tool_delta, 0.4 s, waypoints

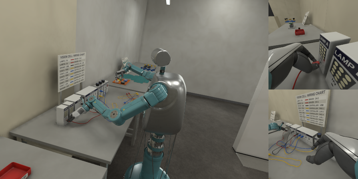R -101 462 1674, 8 74 -66, -99 0 -13, 16, tips 15 25 124, 15 69 125, 6 43 74. L -392 647 1045, -63 77 11, 18 0 98, 0, tips 16 -36 124, 16 -57 125, 7 -46 63. Base. Camera 694, 5 31 95, 99 -14 0

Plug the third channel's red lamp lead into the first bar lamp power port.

R500500500500500500501t500500500i500499500m500500500 L504501503500500500499t505468484i507530483m500500500
